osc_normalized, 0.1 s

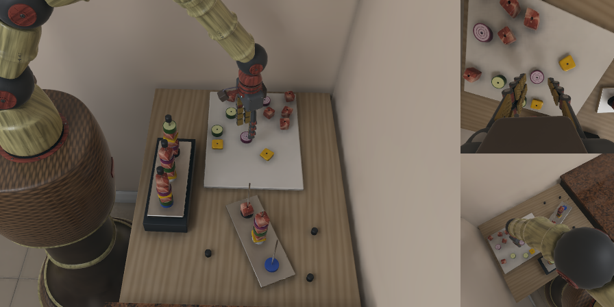R 621 84 76, 0 1 -100, 23 -97 0, 51. Base. Camera 439 -770 1138, 9 58 -81, 99 -13 1

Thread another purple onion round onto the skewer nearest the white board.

[-0.002, -0.001, -0.066, 0.000, 0.000, 0.000, 0.23, 0.000, 0.000, 0.000]
